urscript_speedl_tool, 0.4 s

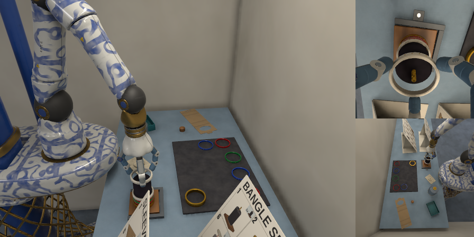R -121 536 598, 1 100 -1, 95 -1 -30, 65, tips 0 -40 146, 34 20 147, -37 21 146. Base. Camera 673, -1 50 87, 100 2 0

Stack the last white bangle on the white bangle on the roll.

speedl(in_tool([-0.001, -0.002, 0.017, 0.00, 0.00, 0.00]), a=5)
rq_move(164)
set_thumb([0.000, 0.000, 0.000])
set_index([0.000, 0.000, 0.000])
set_middle([0.002, 0.000, -0.002])
set_base([0.000, 0.000, 0.000])
